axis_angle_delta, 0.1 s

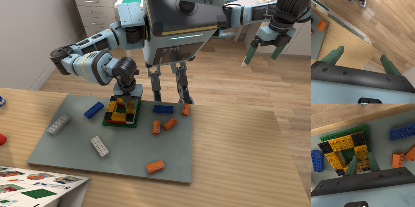R 395 -323 79, 0 0 -100, 34 94 0, 30. L 448 205 280, 0 0 -100, 0 100 0, 110. Base. Camera 889 -331 683, -61 15 -77, 24 97 0

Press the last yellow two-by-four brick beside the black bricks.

right position: 0.0 0.0 -0.6; gripper: 2.0
base: 0.0 0.0 0.0
